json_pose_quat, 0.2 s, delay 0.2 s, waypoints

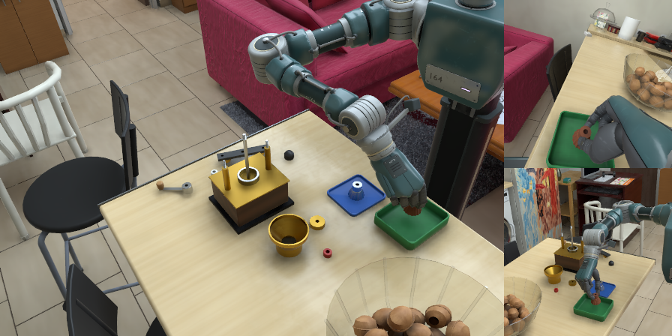R 349 111 71, -34 12 -93, 34 94 -1, 5, tips 16 33 123, 15 62 124, 7 45 63, -10 43 56, -22 41 51. Camera 1013 424 796, -45 -59 -67, -76 65 -7
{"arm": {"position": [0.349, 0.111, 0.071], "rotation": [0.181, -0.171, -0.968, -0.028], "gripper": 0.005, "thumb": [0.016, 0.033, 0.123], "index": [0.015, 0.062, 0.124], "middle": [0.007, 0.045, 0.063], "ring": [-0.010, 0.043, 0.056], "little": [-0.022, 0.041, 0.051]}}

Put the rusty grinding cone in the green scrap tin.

{"arm": {"position": [0.348, 0.109, 0.044], "gripper": 0.000, "thumb": [0.020, 0.069, 0.105], "index": [0.023, 0.027, 0.106], "middle": [0.007, 0.044, 0.063], "ring": [-0.011, 0.042, 0.056], "little": [-0.021, 0.041, 0.051]}}
